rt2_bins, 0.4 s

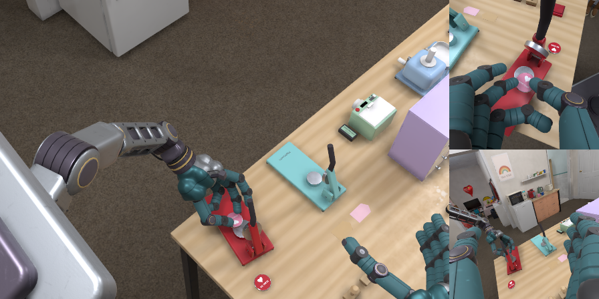R 385 -751 481, 93 36 -7, 33 -90 -29, 202, tips 0 -119 232, 37 116 235, 0 116 235, -37 116 235. L 628 -374 99, -30 -60 -74, -91 42 3, 24, tips 0 27 231, 37 -52 235, 0 -26 236, -37 34 156. Camera -164 -357 1701, 54 1 -84, 3 -100 1

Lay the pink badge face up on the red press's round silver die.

0 128 128 128 128 128 128 0 128 128 128 128 128 128 128 128 128 128 128 128 121 109 110 128 128 128 243 128 128 128 128 128 128 128 128 128 128 128 128
